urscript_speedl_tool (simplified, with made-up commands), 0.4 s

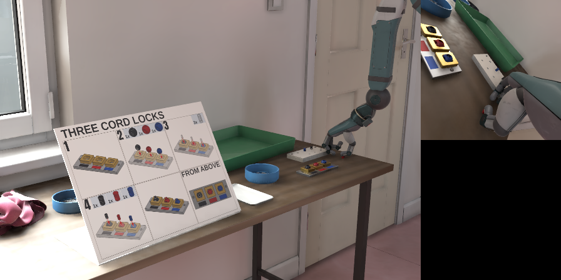R 424 560 1822, 0 100 0, -88 0 48, 7, tips 18 31 106, 18 62 108, 6 44 74. Base. Camera 563, 0 27 96, 100 0 0

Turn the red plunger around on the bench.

speedl(in_tool([0.000, -0.013, 0.001, 0.00, 0.00, 0.00]), a=5)
rq_move(237)
set_thumb([0.000, 0.000, 0.000])
set_index([0.000, 0.000, 0.000])
set_middle([0.000, 0.000, 0.000])
set_base([0.000, 0.000, 0.000])
